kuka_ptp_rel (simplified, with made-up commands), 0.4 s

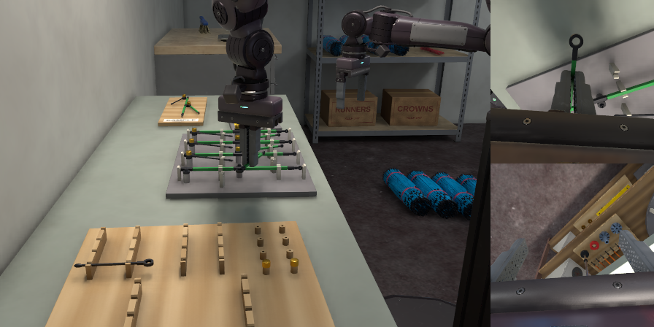R joints -17 5 -15 114 1 -97 14, 352 -148 81, 0 0 -100, 0 100 0, 110. L joints 52 92 -96 115 -49 -16 30, 267 414 83, 0 0 -100, 97 22 0, 4. Torso joints 817. Base. Camera -298 1130 412, 59 -73 -35, -78 -63 0

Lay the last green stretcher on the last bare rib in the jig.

R: PTP_REL {A1 -0.02, A2 0.04, A3 -0.06, A4 0.08, A5 0.01, A6 -0.04, A7 0.06}
L: PTP_REL {A1 5.83, A2 -11.99, A3 -2.27, A4 0.51, A5 -6.37, A6 -5.14, A7 -19.34}
L: GRIP(0.3)
